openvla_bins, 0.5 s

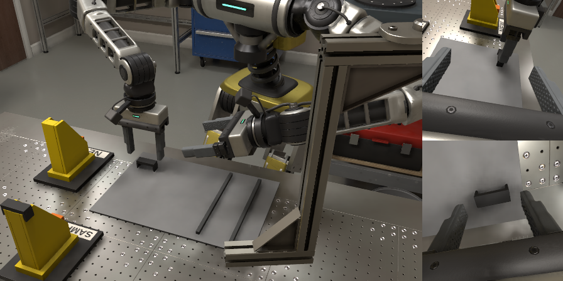R -156 25 1021, 0 84 53, -93 -19 30, 68. L -24 -5 893, -88 11 47, 36 -50 79, 100. Base. Camera 1422, 0 -84 -53

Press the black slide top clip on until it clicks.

129 147 140 128 129 129 160 128 128 128 128 128 128 232 128 128 128
